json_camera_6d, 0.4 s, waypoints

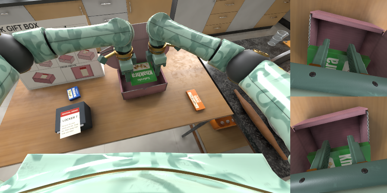R 52 -131 565, 3 50 87, 26 84 -49, 36. L -85 -99 545, -3 51 86, -25 -84 48, 36. Base. Head 0 60. Camera 1336, 0 -50 -87
{"right": {"position": [0.052, -0.131, 0.565], "rotation": [0.966, -0.238, 0.100, 0.256, 0.835, -0.487], "gripper": 0.036}, "left": {"position": [-0.085, -0.099, 0.545], "rotation": [-0.967, 0.202, -0.156, -0.253, -0.839, 0.481], "gripper": 0.036}, "base": [0.000, 0.000, 0.000], "head": [-0.001, 1.052]}

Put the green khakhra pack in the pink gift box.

{"right": {"position": [0.046, -0.136, 0.566], "rotation": [0.964, -0.236, 0.118, 0.264, 0.834, -0.485], "gripper": 0.036}, "left": {"position": [-0.081, -0.108, 0.550], "rotation": [-0.966, 0.213, -0.147, -0.258, -0.840, 0.477], "gripper": 0.036}, "base": [0.000, 0.000, 0.000], "head": [-0.003, 1.051]}
